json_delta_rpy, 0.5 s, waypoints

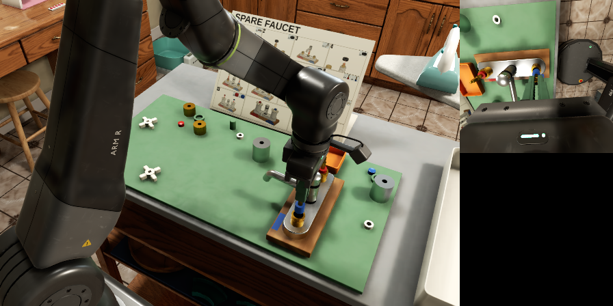R 479 -190 146, 0 0 -100, -100 -9 0, 6. Base. Camera -39 -360 715, 63 41 -66, 55 -84 0

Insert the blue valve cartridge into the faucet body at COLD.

{"arm": {"position": {"x": -0.5, "y": 0.0, "z": -5.4}, "rotation": {"roll": 0.0, "pitch": -0.1, "yaw": 0.0}, "grip": 0.00}}
